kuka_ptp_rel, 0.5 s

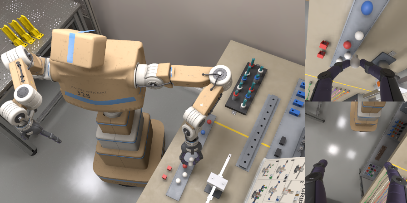R joints 157 -11 -146 67 -65 85 60, 388 -131 1257, 0 0 -100, 0 100 0, 126, tips 0 -74 146, 0 74 147. L joints 7 102 -16 130 -61 -11 48, 317 476 946, 35 3 -94, -19 98 -3, 17, tips 0 15 146, 0 -19 146. Torso joints 516. Base. Camera 778 477 2365, -48 -14 -87, -14 99 -8

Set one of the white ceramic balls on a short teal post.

R: PTP_REL {A1 -0.04, A2 -0.12, A3 -0.06, A4 -0.12, A5 0.05, A6 0.09, A7 0.04}
L: PTP_REL {A1 19.04, A2 21.68, A3 -37.89, A4 5.76, A5 20.70, A6 3.74, A7 -0.62}
L: GRIP(2.6)
